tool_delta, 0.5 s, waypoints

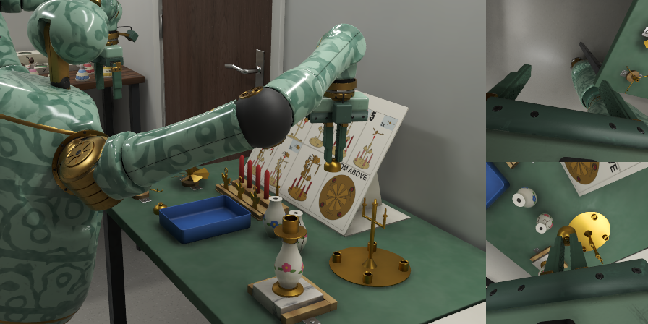R 182 435 1222, 0 100 0, 99 0 17, 11. L -349 434 1714, 0 100 0, 54 0 -84, 110. Base. Camera 636, 0 35 94, 100 -1 0

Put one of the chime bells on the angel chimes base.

R435552494499499532490 L500500500 B500500500
